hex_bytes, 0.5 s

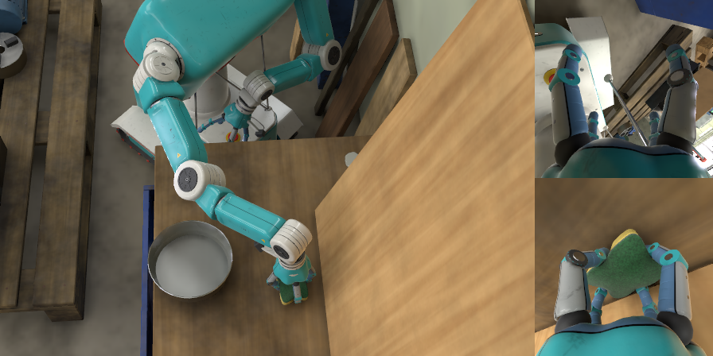R 80 1666 681, 6 100 -5, 98 -5 21, 44, tips 0 -33 123, 36 0 124, 0 24 124, -37 0 124. L -110 1880 1232, -50 82 -27, 11 -25 -96, 126, tips 0 73 123, 73 0 123, 0 -73 123, -73 0 123. Camera 2245, 1 86 50, 100 -1 0

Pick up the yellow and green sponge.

84C7EF703800800800BDA8007F180F81280080580080F80A7E780080D800800800800800800000800800800800800800800800800800800800
